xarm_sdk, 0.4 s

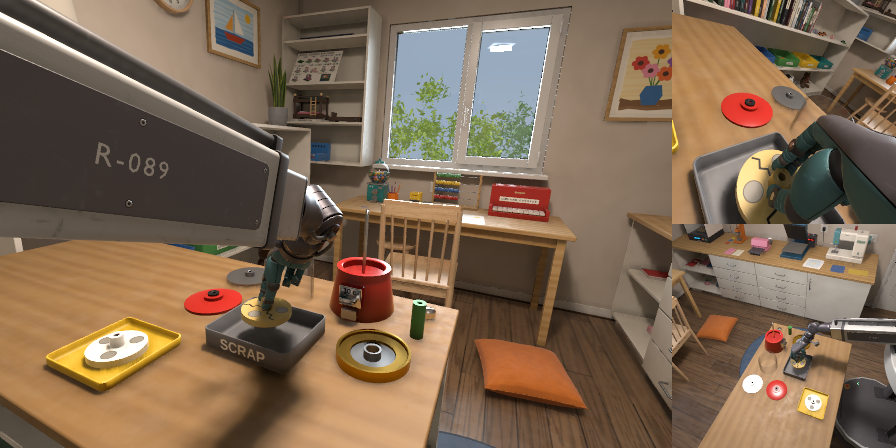R 612 55 85, -13 26 -96, 89 46 0, 15, tips 15 32 122, 23 60 122, 6 63 122, -8 29 64, -17 31 57. Base. Camera 82 -237 380, 93 28 -24, 30 -95 4
arm.set_servo_cartesian([611.8, 55.3, 85.1, 179.8, -16.6, 117.4])
arm.set_gripper_position(135)
arm.move_thumb(15.0, 31.6, 121.7)
arm.move_index(23.4, 60.2, 122.4)
arm.move_middle(6.4, 62.7, 122.1)
arm.move_ring(-7.7, 28.9, 64.3)
arm.move_little(-16.8, 31.4, 56.7)
base.move(0.0, 0.0, 0.0)

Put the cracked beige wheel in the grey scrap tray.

arm.set_servo_cartesian([611.6, 55.0, 75.5, 179.9, -16.5, 117.3])
arm.set_gripper_position(3)
arm.move_thumb(16.3, 43.4, 117.9)
arm.move_index(22.4, 54.7, 121.5)
arm.move_middle(6.3, 58.6, 120.5)
arm.move_ring(-7.9, 29.1, 63.0)
arm.move_little(-16.3, 31.4, 57.5)
base.move(0.1, -0.1, 0.0)
